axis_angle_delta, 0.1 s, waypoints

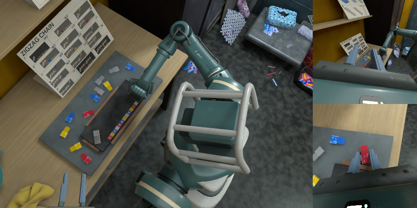R 414 -212 45, 25 -59 -77, -92 -39 0, 25. L 283 313 471, 57 -82 -7, -79 -53 -31, 35. Base. Camera 92 279 1229, 16 -34 -93, -83 -56 6

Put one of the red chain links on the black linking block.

right position: -0.2 2.6 2.1; rotation: 0.00 0.00 1.00 10.0; gripper: 2.3
left position: 0.0 0.1 0.0
base: 0.0 0.0 0.0
